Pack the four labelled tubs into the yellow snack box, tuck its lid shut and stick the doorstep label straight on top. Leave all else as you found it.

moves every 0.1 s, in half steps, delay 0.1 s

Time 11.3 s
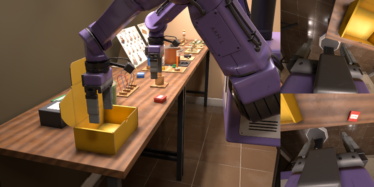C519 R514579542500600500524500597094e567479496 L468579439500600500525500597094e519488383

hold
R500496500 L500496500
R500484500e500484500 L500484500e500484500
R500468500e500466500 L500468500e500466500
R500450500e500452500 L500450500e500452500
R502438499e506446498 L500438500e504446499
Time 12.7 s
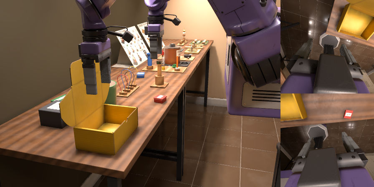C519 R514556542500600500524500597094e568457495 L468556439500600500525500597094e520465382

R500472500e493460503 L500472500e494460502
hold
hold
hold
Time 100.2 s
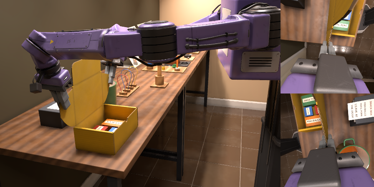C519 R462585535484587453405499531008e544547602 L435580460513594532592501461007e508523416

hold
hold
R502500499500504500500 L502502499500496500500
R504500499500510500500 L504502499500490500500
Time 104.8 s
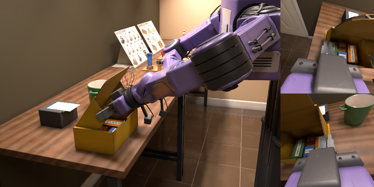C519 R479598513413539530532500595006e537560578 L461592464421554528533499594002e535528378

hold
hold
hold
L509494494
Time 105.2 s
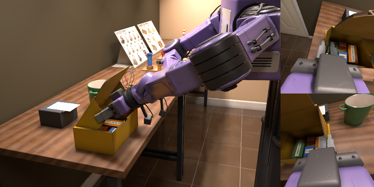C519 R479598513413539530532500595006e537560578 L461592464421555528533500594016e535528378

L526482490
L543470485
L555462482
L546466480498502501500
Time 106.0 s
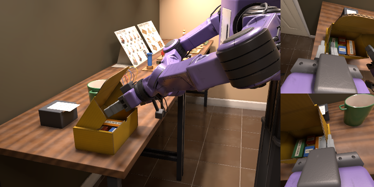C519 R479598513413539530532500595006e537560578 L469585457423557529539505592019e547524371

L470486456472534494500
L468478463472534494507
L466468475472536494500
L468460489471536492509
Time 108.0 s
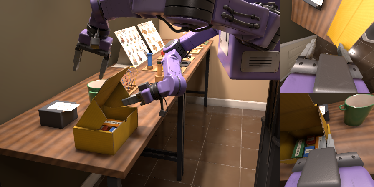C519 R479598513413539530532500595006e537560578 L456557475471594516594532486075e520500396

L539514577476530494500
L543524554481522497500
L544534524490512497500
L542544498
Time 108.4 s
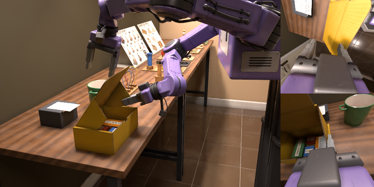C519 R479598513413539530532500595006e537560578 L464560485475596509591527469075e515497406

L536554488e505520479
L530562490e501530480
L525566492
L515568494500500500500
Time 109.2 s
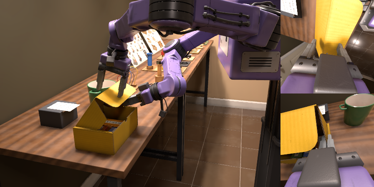C519 R479598513413539530532500595006e537560578 L469578484475597508591526468069e515504404

L471538509502500506500
L476528505502500506495e492522507
L483518505
L488512503501500504495
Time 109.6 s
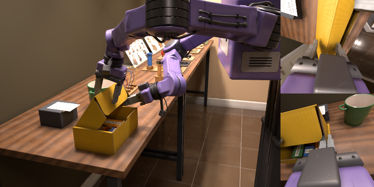C519 R479598513413539530532500595006e537560578 L465584485474596509591528468061e512507407

L492506501
L496504500501500502495
L497502499501498502500
L497502499501498502495
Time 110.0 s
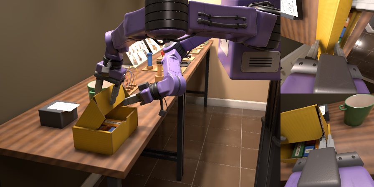C519 R479598513413539530533500595006e537560578 L464585485473596510590529468052e512509407

hold
L496500500501500502495
hold
L497500499500500500495
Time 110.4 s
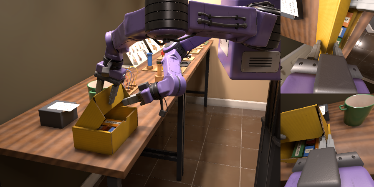C519 R479598513413539530533500595006e537560578 L464585485472595510590530468043e512509407

hold
L500502500500500500495
R500500500500500500510
hold
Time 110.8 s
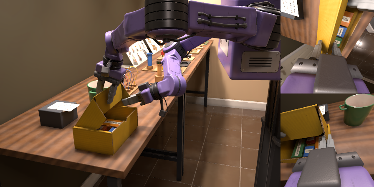C519 R479598513413539530532500595006e537560578 L463585485472595510590530468036e512508407

hold
hold
R511494496
R530486490
R554476483
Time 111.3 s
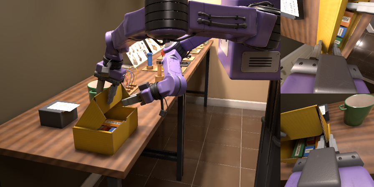C519 R480598512413539530533500595016e538560578 L463585485472595510590530468036e512508407

R567470478
R562472488
R542482509499502498500
R521492541500502494503
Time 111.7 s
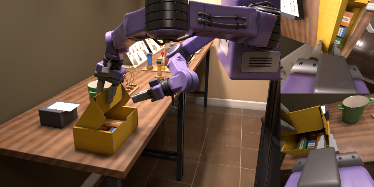C519 R491593510413539530532500595016e542566578 L463585485472595510590530468036e512509407

R504496576497500486500 L500502500
R485494592493500477503 L502502499500498500500
R463492590489500468500 L502504499501500504500
R443488579486502460504e501432577 L506510498504500511500
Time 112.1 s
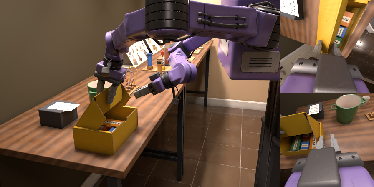C519 R491592522417548528532500595022e544562588 L463585485471595510590530468036e512508407

R434486567486500458500e499434563 L509516496507502519500
R432484561485500457503e501440551 L510522494508502525500
R432484561485500457500e501446540 L512526493509502529500
R434482556491496461500e498454529 L510528494510502530500
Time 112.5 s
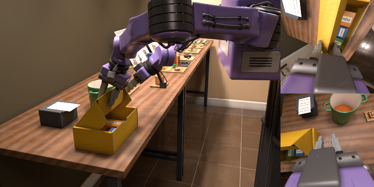C519 R479589535434572523533500594029e544549601 L465588485458590515584544469036e514510402

R441484547503486471500e498468518 L510530494513504532500
R447490530516476481500e491476504 L509532494513504532500
R450496515526470490500 L509534494513502532500
R452502498529466493500 L509532494511500528500
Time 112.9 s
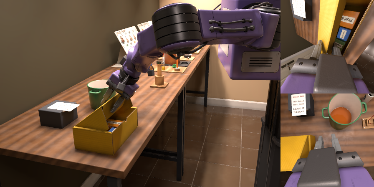C519 R470587542443580520524492597029e543544604 L467592484444580521575560471036e516514398

R455508484532464494500 L507532495510500526500
R457510474531464492500 L507524495505500513503
R461512468529466493500 L505516496498500494500
R461510468529466493500e473498459 L505506496491500478506
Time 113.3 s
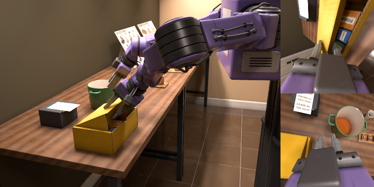C519 R463588539442578523502473596029e539542599 L469596483435571526566570475040e518521394

R460512471530466495500e475498458 L505502496488500470500
R459510473530464495500e477498459 L506500498487500467500
R457510474530464495500e478494461 L507500497487500467500e487472522
R457508474529464493500e477492459 L507500497486500465508e487476522
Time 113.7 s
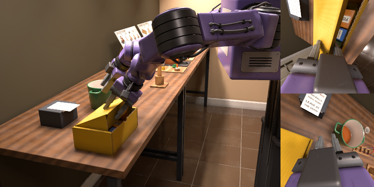C519 R455590534440576525481457588029e534541592 L470596483447582520577557470044e517517397

R457508472529466493500e479492459 L509500496486500465500
R457506472529466493500 L509498496486500465505
R458506471530466495500 L511500496488500464500
R460504469530464495500 L513500495488500464509
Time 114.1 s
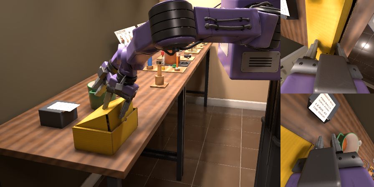C519 R447592529438574526460442571029e529539582 L472596482468594512588534466059e514512402

R461506468530464495500 L517502493488500464500
R459504467528464495500 L517506495486500465504
R461506466528466493500 L519516494487500467500
R461504468529466493500e488494449 L517526495488500470500
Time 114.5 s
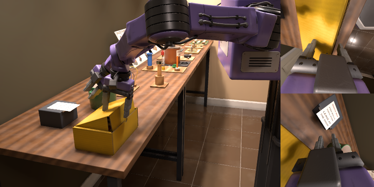C519 R441593524436572526446434552029e527538576 L474596481486599506592516464072e513510405

R464504469528466493500e492500454 L514536497491500478500
R470502473524470495500 L509538496494500485500
R479502478518478497500 L506532498496500491500
R486500486512488497500 L504520499
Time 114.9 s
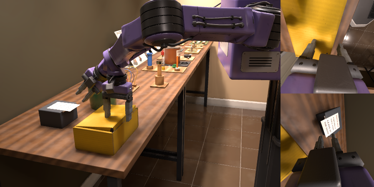C519 R434594519434571525435430530029e525537568 L476602480498600501593502464072e510512410

R493500494506494500500
L502506499
hold
hold
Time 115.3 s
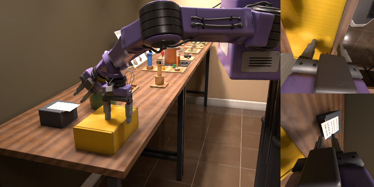C519 R433594518434571525434429524029e524536565 L476603480499600500593501464072e510513411

hold
L502502499
R498506501 L502494499e502502495
R496516501 L502480499e503498492
R495534504500500500497 L501454497500496500500
R491550506 L501428491500488500500
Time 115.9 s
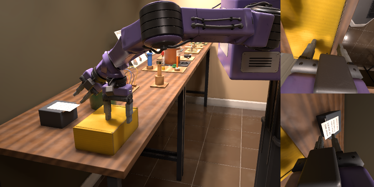C519 R433595518434571525434429525029e524537565 L476602480499600500593501464072e510514411

R484554508 L503416471503478501503
R475544512 L508422439503468501500e541458434
R468526513 L511434409503460501500e554474414
R466512511 L517446390504456500503
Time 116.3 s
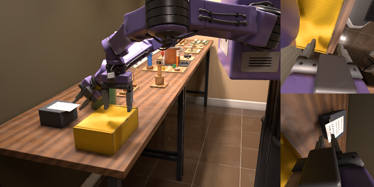C519 R430603520434571525434429525026e525540561 L476590476498600501597502475075e514506405

R470504510 L517448381504454500505
R475500508 L518446383504452500500
R483498507500500500495 L518444388503454501500
R491494504 L517444392503454501500
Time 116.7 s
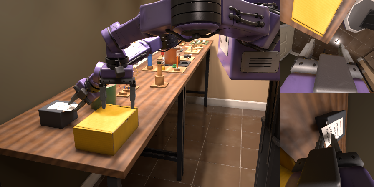C519 R425605521434571525434429524026e525541556 L479580456497600504600503501080e526504387

R497490503500500500495 L514452406503462501500
R498486501 L511464429502470499500
R500484500498500501495 L506478457500482500500
R499484503 L503490480
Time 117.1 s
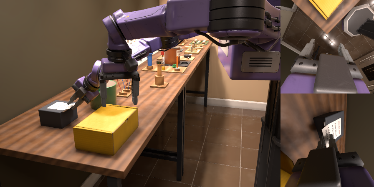C519 R424603522434571525434429524016e525540555 L481571440495600505597504525080e540505376

R499486503500500500497
hold
R502496499500500500497
hold
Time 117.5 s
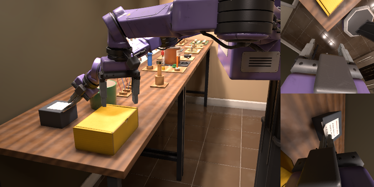C519 R423601522434571525434429525000e525538556 L482570437495600505596504529080e542506374

hold
hold
hold
L502498499
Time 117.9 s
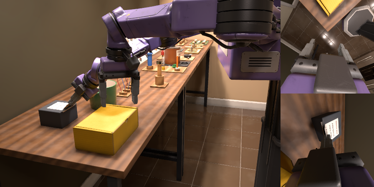C519 R423601522433570525434429525000e525538556 L481570437495600504596504529080e542506374

hold
L504498499
hold
L503498501
hold
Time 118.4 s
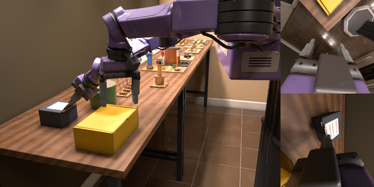C519 R423601522433570525434429525000e525538556 L482570437495600504596504529080e543506374

hold
R504494499
R504484499e498498507
R504468499e500496515
R504454499e497486519 Le499506498
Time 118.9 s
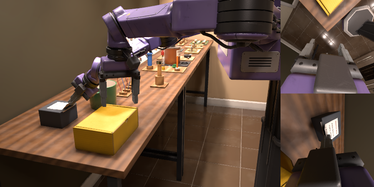C519 R423600522433570525434429525000e525538557 L482570437495600504596504529080e542506374

R501438502e493476520
R500428500e494468522
R500414500e491462521
R504406499e494460524
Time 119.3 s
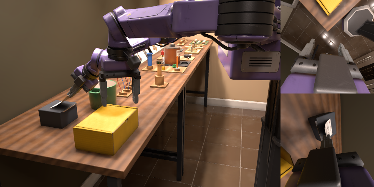C519 R424590522434571524434429525000e524535560 L482570437495600504596504529080e542507374

R519412494501500502500e497466531
R541430488502500506500
R573454478503500507500
R600476469503500507500e503492546
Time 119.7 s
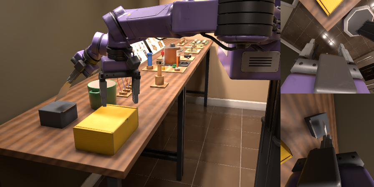C519 R426576521433570525435428524000e523529566 L482570437495600504596504529080e542507374

R617488464504500509500e506500543
R621488463504500509500e505506530
R619488459504502509500e503504514
R615490454503502507500e500500500
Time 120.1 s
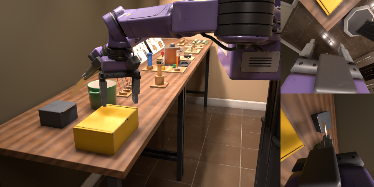C519 R445572515429565526439424523000e524528574 L482570437495600505596504529080e542507374

R601502434503502507500e495508465
R583516417505500507500e492516436
R562528402505500507500e493522417
R547534402503500507500e496522409
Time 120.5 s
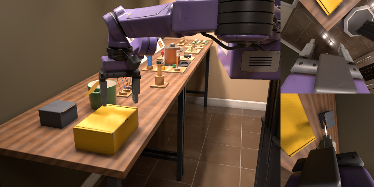C519 R464572502426561528443421521000e523530566 L482570437495600504596504529080e542507374

R533528420503500507500e501522420
R521520444
R512512471
hold
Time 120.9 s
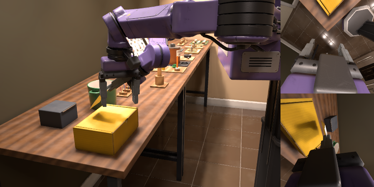C519 R469576490423558529446418520000e523533557 L482570437495600505596504529080e542507374

hold
hold
hold
R499508498500502500500
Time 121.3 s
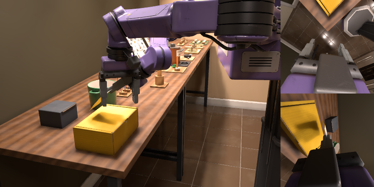C519 R469577488423557529446418520000e523533555 L482570437495600504596504529080e542507374

R500518500
R502534499502504499500
R502544499503504501500
R507546495504502505500e507526480
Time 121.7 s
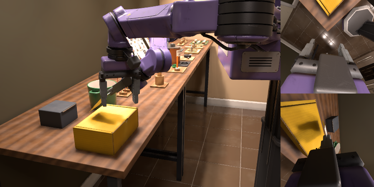C519 R469580488424557530446418520000e524534553 L482570437495600504596504529080e542507374

R511542496504500511500
R517538493507500519500
R521536494510500524500
R521536494508500527500
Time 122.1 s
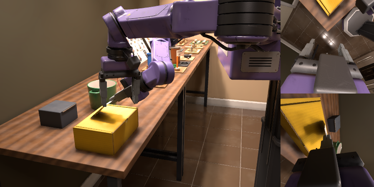C519 R471588487420551533453414518000e525539549 L482570437495600504596504529080e542507374

R520538492508500527500
R515538494507500523500
R513536495508500520500
R509528496506500515500
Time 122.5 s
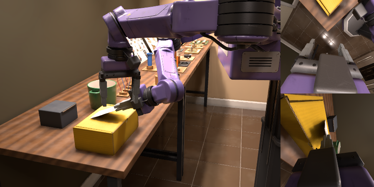C519 R474595486414536535466407513000e528544544 L482570437495600504596504529080e542507374

R508520499504500511500
R504510499
hold
hold
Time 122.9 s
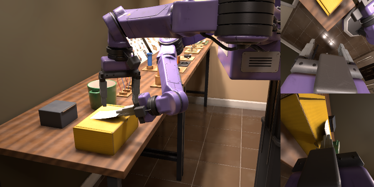C519 R475598486411529536473404510000e529546542 L482570437495600504596504529080e542507374

hold
R501500502500500500512
hold
hold
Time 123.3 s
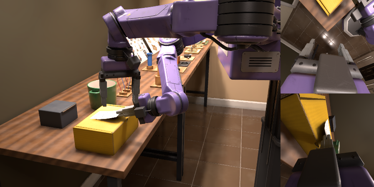C519 R475598486411529536473404510012e529546542 L482570437495600504596504529080e542507374

hold
R502500499
R509498496e503510503
R519494493499500498503
R526490490497500493500
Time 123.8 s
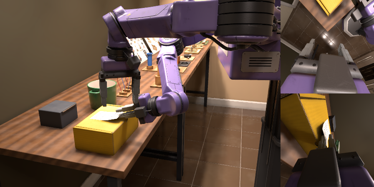C519 R476598485411529536472404510012e529547542 L482570437495600504596504529080e542507374

R529490491494500485496
R516496496490498476500
R497502503487498467500
R480504508485498461500e483474539 L500500500
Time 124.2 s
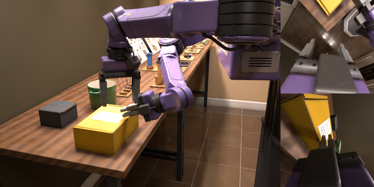C519 R480597484414537535465407513009e529547544 L482570437495600505596504529080e542507374

R474506510483498457497
R476506510483498457500
R478508509484498459497
R483516507486498465500
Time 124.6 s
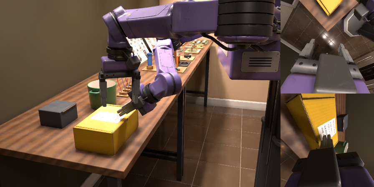C519 R476598486427563528441422522000e526541551 L482570437495600504596504529080e542507374

R487524505490498474500
R493526503e504512509
R496522501498500494500
R501514502
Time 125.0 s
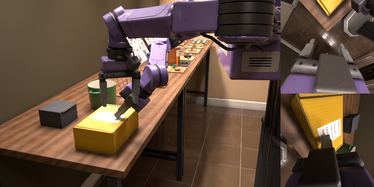C519 R474601486437574524431432526000e526541553 L482570437495600504596504529080e542507374

R501506502
R501496502
R494488502
R474486510
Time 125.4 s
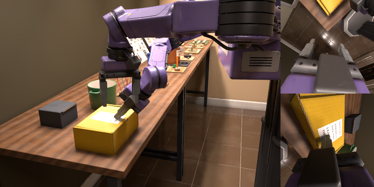C519 R474602487437574524431433526000e526542554 L482570437495600504596504529080e542507374

R455490518
R459504516
R476514510e503508501
R491514504
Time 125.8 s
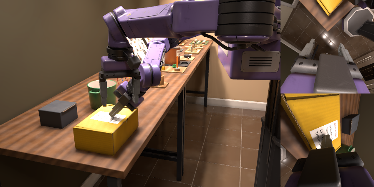C519 R468601489437574524431433526000e525540554 L482570437495600504596504529080e542507374

hold
R498496501
R494488502
R474486510
